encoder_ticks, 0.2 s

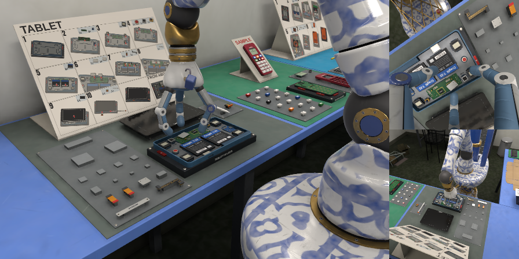R joints 0 26 -1 108 9 55 -36, 465 18 62, -13 12 -98, 88 48 -6, 68, tips 0 -42 144, 37 21 144, -37 21 144. Torso joints 412. Base. Camera -84 497 419, 65 -61 -45, -68 -73 -1
2054,2339,2032,3275,2150,2670,1642,68,0,-42,144,37,21,144,-37,21,144,412,0,0,2048

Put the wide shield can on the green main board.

2057,2309,2038,3318,2164,2576,1628,68,0,-42,143,36,21,144,-36,21,144,412,0,0,2048
